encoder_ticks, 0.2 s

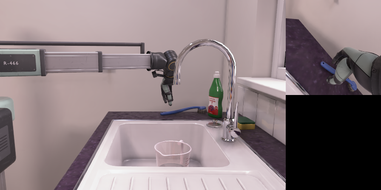R joints 71 90 183 182 36 -77 -90, 415 -721 988, 3 -17 -98, 98 19 0, 47, tips 15 16 125, 21 77 125, 4 77 125, -12 78 121. Torso joints 684. Camera -770 -629 1228, 98 3 -17, 3 -100 0
2851,3069,183,182,2457,1175,1030,47,15,16,125,21,77,125,4,77,125,-12,78,121,684

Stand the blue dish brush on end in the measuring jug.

2837,3069,196,195,2454,1183,1041,47,15,15,125,21,77,125,4,77,125,-12,78,121,684
